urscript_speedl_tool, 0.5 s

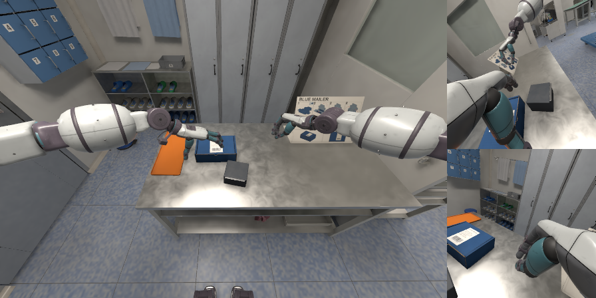R 280 531 587, -37 93 7, -25 -17 95, 3, tips 21 46 153, 30 70 154, 6 70 154. L -93 535 466, 18 98 -4, -94 16 -32, 119, tips 22 30 142, 30 -147 143, 6 -147 145. Base. Head 0 48. Camera 1533, 0 74 67, 100 0 0

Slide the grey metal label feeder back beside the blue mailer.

speedl(in_tool([0.000, 0.000, 0.000, 0.00, 0.00, 0.00]), a=5) # right
rq_move(247) # right
set_thumb([0.000, 0.000, 0.000]) # right
set_index([0.000, 0.000, 0.000]) # right
set_middle([0.000, 0.000, 0.000]) # right
speedl(in_tool([-0.084, 0.203, -0.097, 0.00, 0.02, -0.76]), a=5) # left
rq_move(0) # left
set_thumb([0.000, 0.000, 0.000]) # left
set_index([0.000, 0.000, 0.000]) # left
set_middle([0.000, 0.000, 0.000]) # left
set_base([0.000, 0.000, 0.000])
set_head([0.00, 0.00])
